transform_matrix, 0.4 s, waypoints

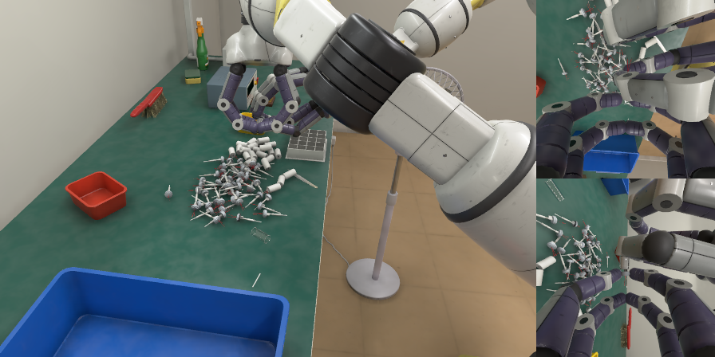R 857 162 198, 59 74 -32, 29 18 94, 13, tips 29 -19 234, 29 19 234, -29 9 233, -29 -9 233. L 797 251 203, -14 22 -96, -83 -55 -1, 12, tips 30 18 211, 29 -19 212, -29 -9 210, -29 10 209. Camera 249 948 663, 50 -67 -56, -80 -60 0
right matrix: -0.755 0.290 0.589 0.857 0.647 0.179 0.741 0.162 0.109 0.940 -0.323 0.198; gripper: 0.013; thumb: 0.029 -0.019 0.234; index: 0.029 0.019 0.234; middle: -0.029 0.009 0.233; ring: -0.029 -0.009 0.233
left matrix: 0.536 -0.832 -0.141 0.797 -0.802 -0.554 0.223 0.251 -0.264 -0.007 -0.965 0.203; gripper: 0.012; thumb: 0.030 0.018 0.211; index: 0.029 -0.019 0.212; middle: -0.029 -0.009 0.210; ring: -0.029 0.010 0.209

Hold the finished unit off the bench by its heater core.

right matrix: -0.757 0.292 0.585 0.857 0.644 0.179 0.744 0.161 0.113 0.940 -0.323 0.198; gripper: 0.000; thumb: 0.029 0.004 0.223; index: 0.034 -0.016 0.216; middle: -0.029 -0.025 0.215; ring: -0.029 0.024 0.215
left matrix: 0.539 -0.830 -0.143 0.796 -0.800 -0.558 0.222 0.253 -0.264 -0.005 -0.965 0.203; gripper: 0.000; thumb: 0.030 0.001 0.199; index: 0.031 0.005 0.198; middle: -0.029 0.014 0.195; ring: -0.029 -0.013 0.195
